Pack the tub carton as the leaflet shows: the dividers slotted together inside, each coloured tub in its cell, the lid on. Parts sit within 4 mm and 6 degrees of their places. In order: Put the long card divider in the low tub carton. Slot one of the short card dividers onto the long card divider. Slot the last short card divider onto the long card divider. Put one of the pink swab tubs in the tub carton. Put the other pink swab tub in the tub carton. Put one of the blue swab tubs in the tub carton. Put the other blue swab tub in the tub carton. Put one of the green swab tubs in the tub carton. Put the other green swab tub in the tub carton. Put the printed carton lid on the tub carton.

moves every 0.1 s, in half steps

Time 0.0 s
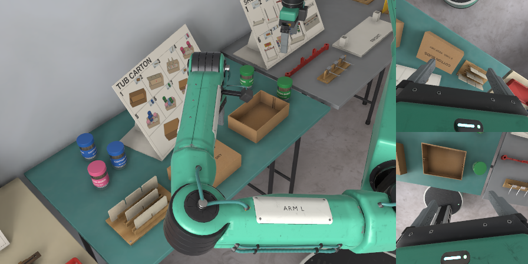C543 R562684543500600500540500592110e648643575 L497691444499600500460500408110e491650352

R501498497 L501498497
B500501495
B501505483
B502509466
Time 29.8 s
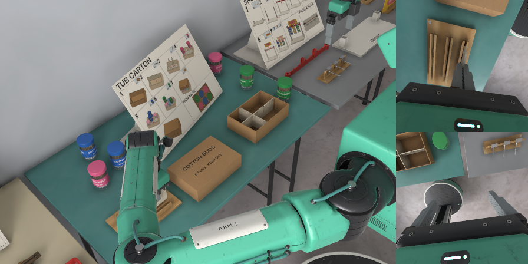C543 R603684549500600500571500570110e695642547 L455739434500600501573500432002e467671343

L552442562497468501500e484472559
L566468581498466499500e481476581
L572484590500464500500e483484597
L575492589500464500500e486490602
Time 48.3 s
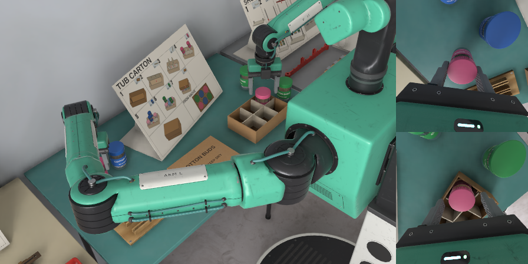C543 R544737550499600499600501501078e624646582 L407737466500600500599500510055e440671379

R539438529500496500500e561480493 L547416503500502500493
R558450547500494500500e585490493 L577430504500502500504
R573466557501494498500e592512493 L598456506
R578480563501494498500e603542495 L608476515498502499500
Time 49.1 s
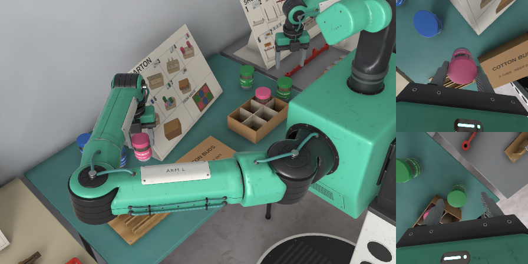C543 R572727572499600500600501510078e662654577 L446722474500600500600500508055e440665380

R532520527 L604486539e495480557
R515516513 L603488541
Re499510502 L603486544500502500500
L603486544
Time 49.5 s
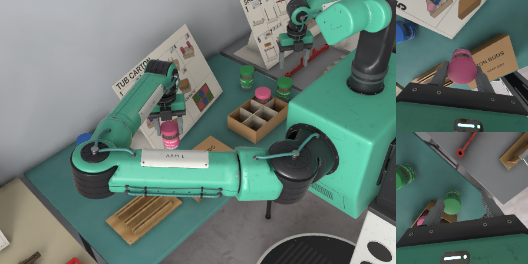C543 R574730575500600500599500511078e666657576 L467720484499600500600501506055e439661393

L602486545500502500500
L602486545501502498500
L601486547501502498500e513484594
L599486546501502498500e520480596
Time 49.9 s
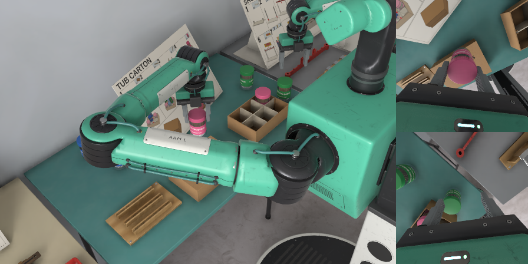C543 R574730575500600500599500511078e666657576 L488717494500600500600500505055e441658412

L601484544500502500500e526482600
L602486545500502500500e530482598
L601486547
L599486546501502498500
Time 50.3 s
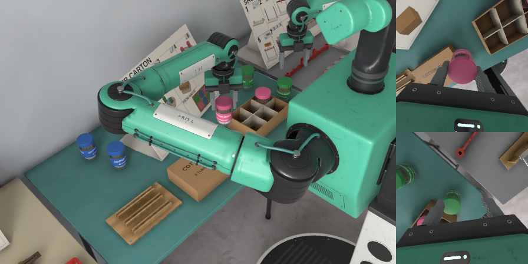C543 R575730575500600500599500511078e666657576 L510714505499600499600501504055e447653433

L599488543501504498500
L597492542
L589498539
L567510529
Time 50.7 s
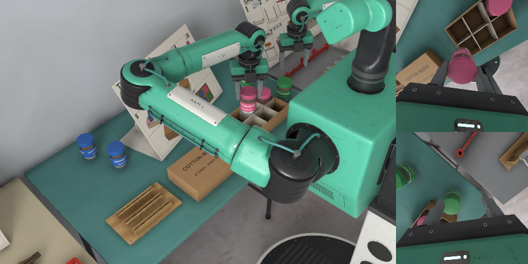C543 R575730575500600500599500511078e666657576 L529714514500600500600500502055e458652452

L542520517500502500500
L517516507
hold
hold
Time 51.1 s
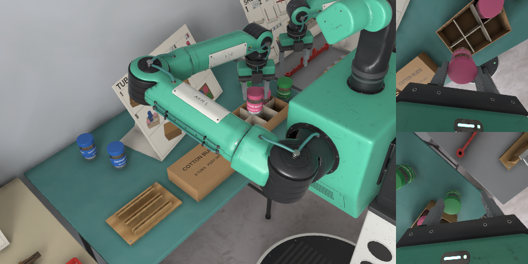C543 R574730575500600500599500511078e666657576 L533717516500600499600500501055e461653458

L501498496
hold
hold
R499498497 L498498496
R498498496 L497500493
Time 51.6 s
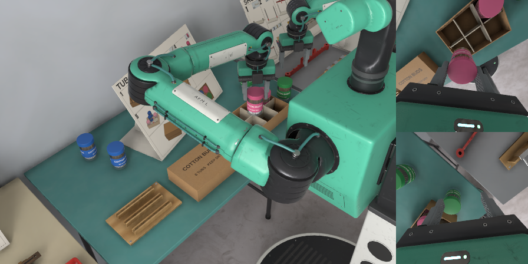C543 R575730575500600500599500511078e666657576 L533717516500600499600500501055e461653458

L497500493
hold
hold
L501518498501500498500
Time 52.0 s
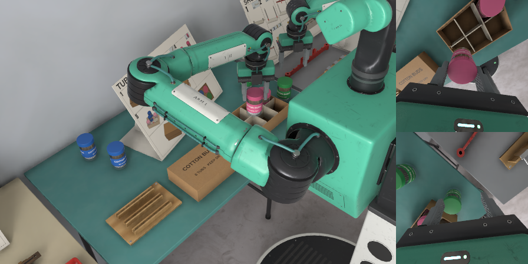C543 R574730575500600500599500511078e665657576 L532717515500600499600500501055e461653457

L503538499504498498500
L501550498
L499548497
L502548497e499520504
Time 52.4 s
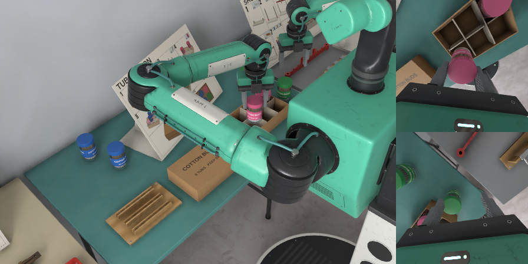C543 R574730575500600500599500511078e665657576 L532726515501600501600499502055e460659458

L502546497e501520506
L501550498
L499554497
L501544496
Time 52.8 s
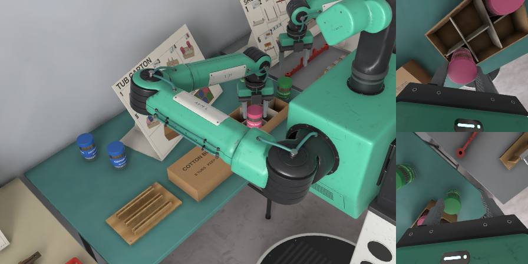C543 R574730575500600500599500511078e666658576 L533737515501600501600499502055e460664459

L501530496
L501516498
L501508498
L499502497
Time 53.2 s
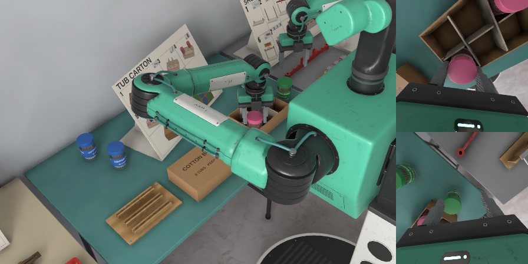C543 R574730575500600500599500511078e665658576 L533742515501600501600499502055e461667460

hold
L499498497
hold
L501498498500500500513
hold
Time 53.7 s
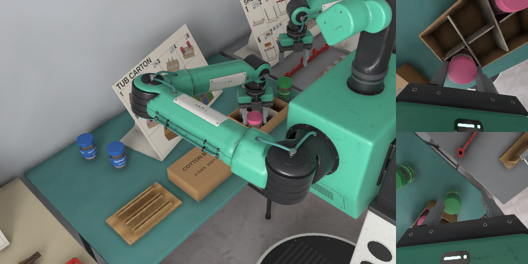C543 R574730575500600500599500511078e665658576 L533742515501600501600499502061e461667460

hold
hold
L499496497
L499476497
L495454494500502500510
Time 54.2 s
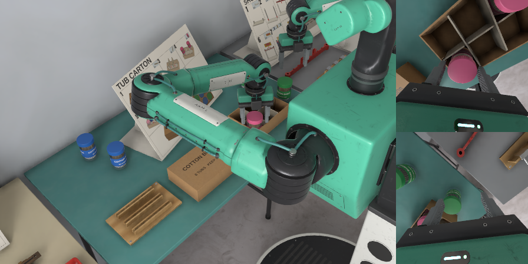C543 R574730575500600500599500511078e665658576 L533741515501600501600499502068e461666460

L472442484500514500500
L447444468500526500500
L422460454501534498500
L409480445500536500500
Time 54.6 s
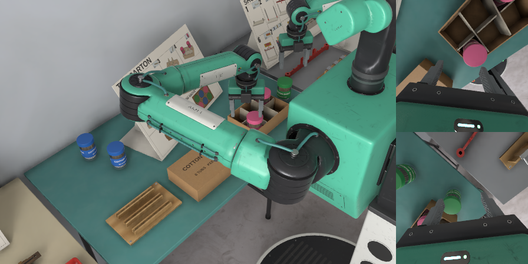C543 R574730575500600500599500511078e665658576 L523730510501600501599499486078e454661449

L401494442500536500500e450498403
L401496442500536500500
L401496442500538500500
L403498444499538502500
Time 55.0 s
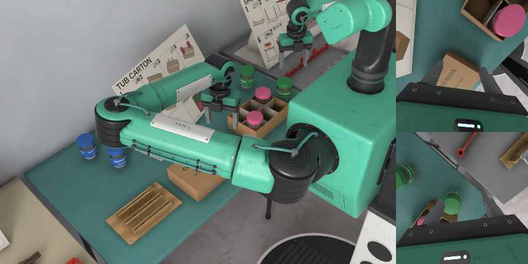C543 R574730575500600500599500511078e666657576 L502729498501600501592499460078e443661427

L403498444499538502500
L401498442500538500500
L401496442500538500500e486504396
L401496442500536500500e493502401
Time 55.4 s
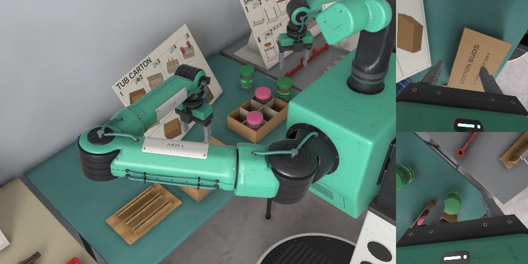C543 R574730575500600500599500511078e666657576 L482729486501600500577499437078e439663404

L401496447499536502500e498504411
L401498450499538502500
L397498459501538503500
L392498467502538501500
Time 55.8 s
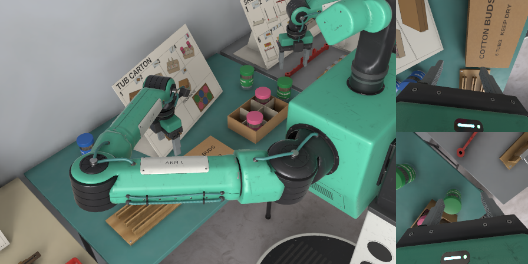C543 R574730575500600500599500511078e666657576 L461728476501600500558500418078e439665386

L391498482500538500500
L392498499500538500500
L395498523499538502500e496500527
L399500542501536503500e495496547
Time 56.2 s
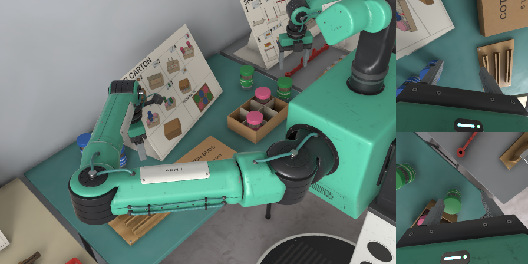C543 R574729575500600500599500511078e666657576 L438728475501600500534499406078e440666383

L406504552501536503500e493502563
L417510550502532501500e495506564
L440520539502522501500
L464526524
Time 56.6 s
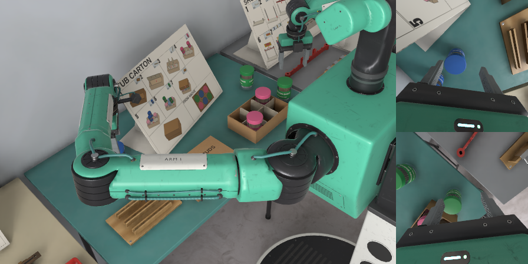C543 R574730575500600500599500511078e665657576 L421730484501600500514500401078e439667394

L485518511501504503500
hold
hold
hold
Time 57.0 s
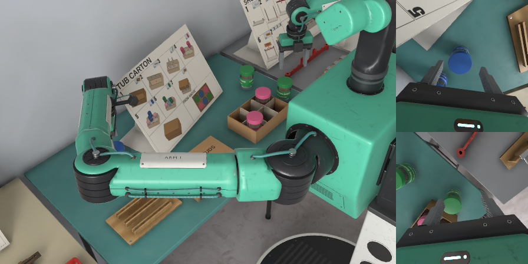C543 R574730575500600500599500511078e666657576 L418733486500600500511500401078e438668396

hold
hold
L502498501
hold
hold
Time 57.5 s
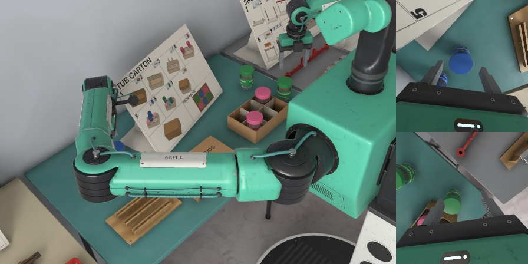C543 R574730575500600500599500511078e666657576 L418733487500600500511500401078e438668397

hold
L497508501
L494520501
L496536499
L498542499
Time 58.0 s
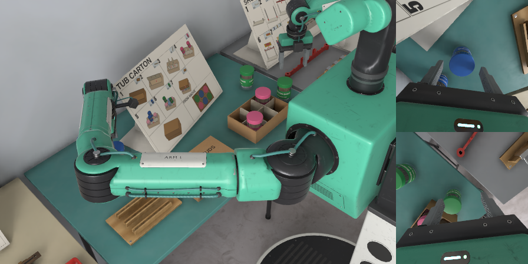C543 R574730575500600500599500511078e666657576 L417737487500600500511500401078e438670397

L501536498
L503522499
L503510499
hold
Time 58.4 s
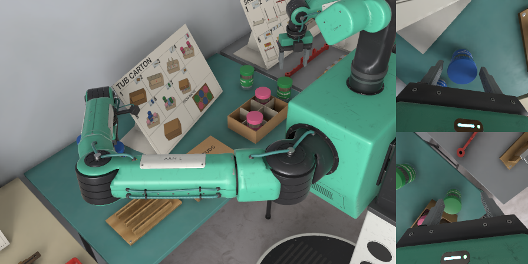C543 R574730575500600500599500511078e666657576 L417743487500600500511500401078e438672398

hold
L499498497500500500471
hold
L501498498
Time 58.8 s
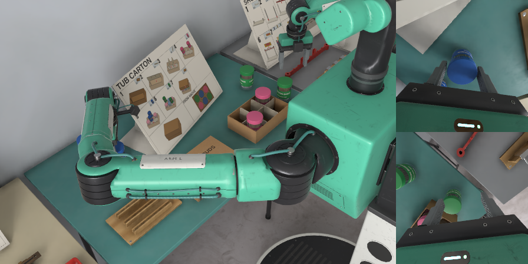C543 R574730575500600500599500511078e666657576 L417743487500600500511500401056e438672398

hold
L501494498
L501476498500500500493
L504452498500500500504
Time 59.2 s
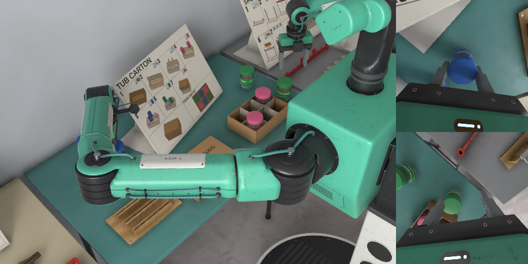C543 R574730575500600500599500511078e666657576 L417740487500600500511500401055e438672398

L512426493
L522408486
L540406474500502500500e504458469
L557416469
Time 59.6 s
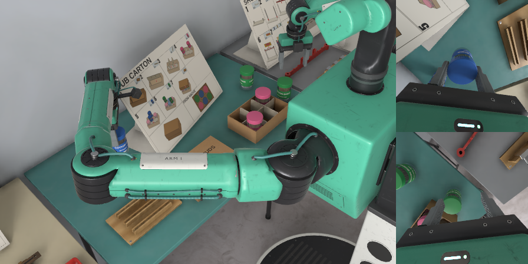C543 R574730575500600500599500511078e666657576 L423723484499600500510500400055e439665393

L576434477
L592452493499502497500
L603468509
L605480523500502500500
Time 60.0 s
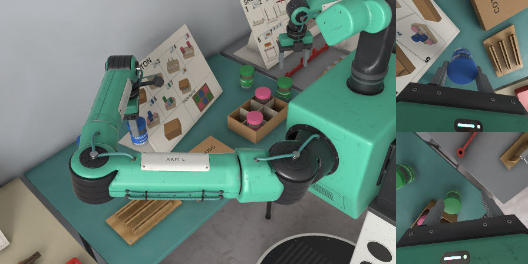C543 R574730575500600500599500511078e666657576 L442714484500600500509500400055e439660390

L604490532500502500500e500484546
L605494538e501486559
L604496539499502497500e504484565
L601498540e506488569
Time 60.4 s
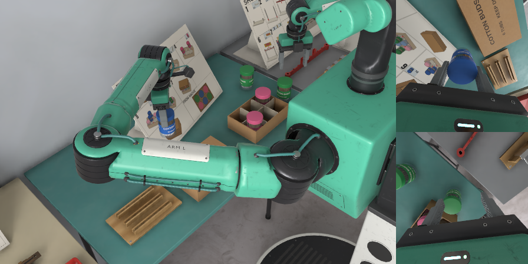C543 R574730575500600500599500511078e665657576 L464713492500600500508500400055e440657400

L600496541500502500500
L601496540500504500500
L601498540
L601498540
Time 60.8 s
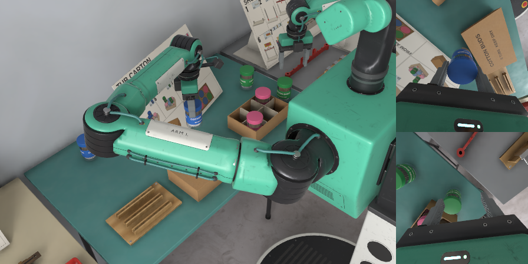C543 R574730575500600500599500511078e665657576 L485713501500600499506499400055e442655417

L598498540501502498500
L598498540e529486582
L601498540
L599498539502502501500
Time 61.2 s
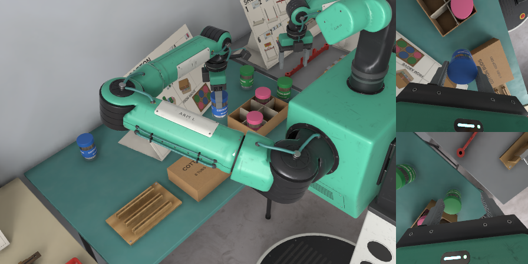C543 R574730575500600500599500511078e665657576 L505713510500600499505499400055e448652435

L601498540
L599498539501502498500
L599498539501502498500
L599498539
